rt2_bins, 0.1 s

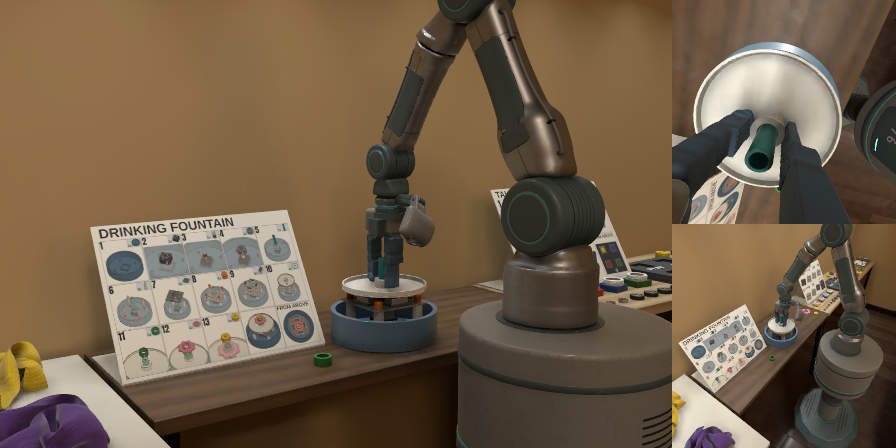R 429 -40 125, 0 0 -100, -99 17 0, 39. Base. Camera -619 1073 470, 73 -67 -14, -68 -74 -1

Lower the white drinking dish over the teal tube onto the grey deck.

0 128 128 128 128 128 128 117 128 128 128
